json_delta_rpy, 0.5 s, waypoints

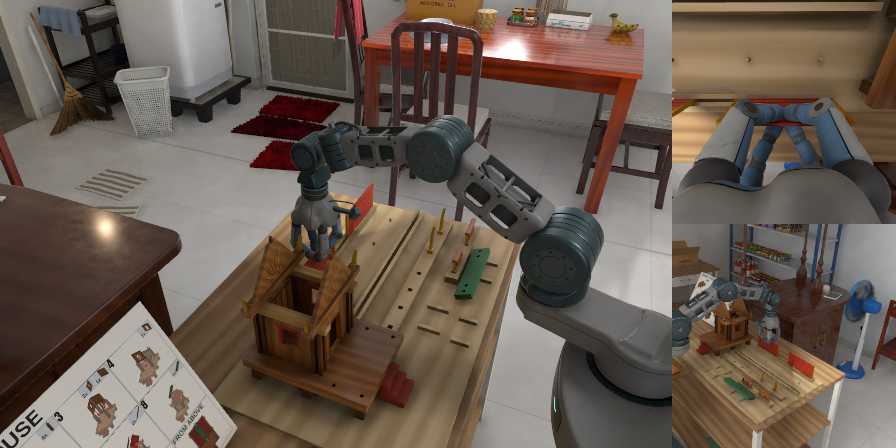R 714 -165 97, 0 0 -100, 75 66 0, 8, tips 0 -12 157, 13 0 156, 0 14 156, -14 0 157. Base. Camera 290 747 870, 31 -76 -57, -93 -37 -2

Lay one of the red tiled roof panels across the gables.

{"arm": {"position": {"x": -7.9, "y": 2.5, "z": 36.6}, "rotation": {"roll": 0.0, "pitch": 0.0, "yaw": -1.7}, "grip": 0.00, "thumb": {"thumb_x": 0.0, "thumb_y": 14.9, "thumb_z": -8.5}, "index": {"index_x": -19.8, "index_y": 0.0, "index_z": -12.1}, "middle": {"middle_x": 0.0, "middle_y": -20.4, "middle_z": -12.4}, "ring": {"ring_x": 22.9, "ring_y": 0.0, "ring_z": -13.4}}, "base": {"forward": 0.1, "left": 0.0, "turn_left": 0.0}}
